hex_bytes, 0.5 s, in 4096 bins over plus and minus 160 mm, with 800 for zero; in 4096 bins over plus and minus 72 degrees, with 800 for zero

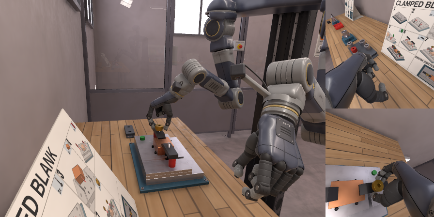R -3 279 758, 0 100 0, -93 0 36, 32, tips 16 23 124, 24 70 125, 6 69 125, -10 43 56, -22 42 51. L 139 227 320, -42 91 4, 9 0 100, 22, tips 17 -21 106, 17 -72 108, 6 -44 74, -10 -41 66, -21 -39 59. Base. Camera 1212, 1 27 96, 100 -3 0

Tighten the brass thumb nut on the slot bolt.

7FF8057F38057FB49D9BD8008008008008128008008158008067E98467FC7F78348008037FE800800800C56800800800800800800800800800800800800800800800800800800
